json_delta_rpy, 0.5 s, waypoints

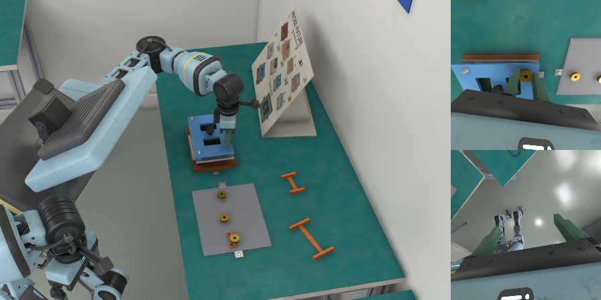R 328 -281 347, 0 0 -100, 0 -100 0, 110. L 410 474 100, 0 0 -100, 25 -97 0, 26. Base. Camera 785 -789 1337, -21 68 -70, 96 29 0

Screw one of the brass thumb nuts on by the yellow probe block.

{"right": {"position": {"x": 0.1, "y": 0.0, "z": 0.0}}, "left": {"position": {"x": -0.1, "y": 0.1, "z": -12.1}, "rotation": {"roll": 0.0, "pitch": 0.1, "yaw": -11.0}, "grip": 0.00}, "base": {"forward": 0.0, "left": 0.1, "turn_left": 0.0}}
